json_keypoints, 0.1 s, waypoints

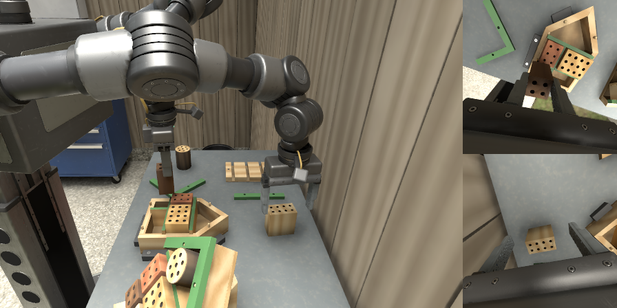R 662 -91 982, 1 0 -100, -96 -27 0, 95. L 362 -24 1019, 0 1 -100, 32 -95 -1, 38. Base. Camera 590 -610 1392, -10 87 -48, 99 12 1
{"right": {"points": [660.9, -90.7, 1102.1, 716.7, -75.3, 982.4, 606.4, -106.6, 981.9]}, "left": {"points": [362.3, -24.9, 1138.7, 371.4, -51.4, 1018.5, 352.8, 3.0, 1018.8]}, "base": [0.0, 0.0, 0.000]}

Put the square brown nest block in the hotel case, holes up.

{"right": {"points": [661.0, -90.7, 1102.2, 716.7, -75.4, 982.4, 606.3, -106.2, 982.0]}, "left": {"points": [348.4, -40.2, 1132.5, 352.0, -64.0, 1012.5, 343.9, -16.4, 1012.5]}, "base": [0.5, 0.0, 0.000]}
